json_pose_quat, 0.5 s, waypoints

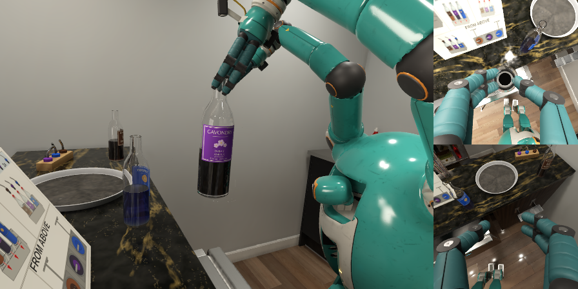R 439 -238 1391, 68 0 -73, -1 -100 -1, 50, tips 0 -34 146, 12 33 147, -12 33 147. L 486 159 1379, 47 -1 -88, -1 -100 1, 19, tips 0 19 144, 12 -18 146, -12 -17 146. Base. Camera 510 675 1373, -4 -98 -22, -100 3 5
{"right": {"position": [0.439, -0.238, 1.391], "rotation": [0.001, -0.931, 0.007, -0.366], "gripper": 0.050, "thumb": [0.000, -0.034, 0.146], "index": [0.012, 0.033, 0.147], "middle": [-0.012, 0.033, 0.147]}, "left": {"position": [0.486, 0.159, 1.379], "rotation": [0.006, 0.970, -0.002, 0.242], "gripper": 0.019, "thumb": [0.000, 0.019, 0.144], "index": [0.012, -0.018, 0.146], "middle": [-0.012, -0.017, 0.146]}, "base": [0.000, 0.000, 0.000]}

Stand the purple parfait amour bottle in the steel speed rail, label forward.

{"right": {"position": [0.440, -0.240, 1.390], "rotation": [0.001, -0.931, 0.008, -0.365], "gripper": 0.051}, "left": {"position": [0.486, 0.158, 1.381], "gripper": 0.004, "thumb": [0.000, -0.013, 0.127], "index": [0.012, 0.008, 0.134], "middle": [-0.012, 0.008, 0.134]}, "base": [0.025, -0.049, -0.020]}
